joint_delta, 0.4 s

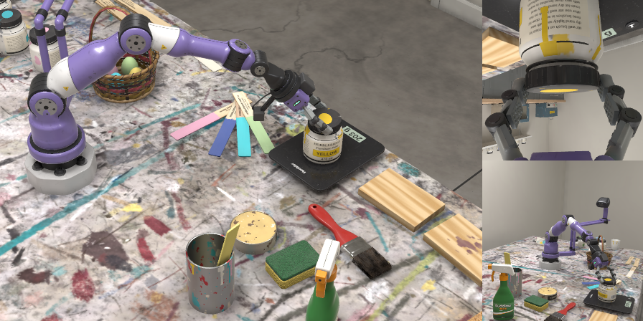R joints -8 48 66 0 22 0, 565 79 113, 69 9 -72, -13 99 0, 69. Camera 461 -1284 1173, -4 75 -66, 100 6 0

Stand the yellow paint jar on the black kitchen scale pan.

R502501501495498497513
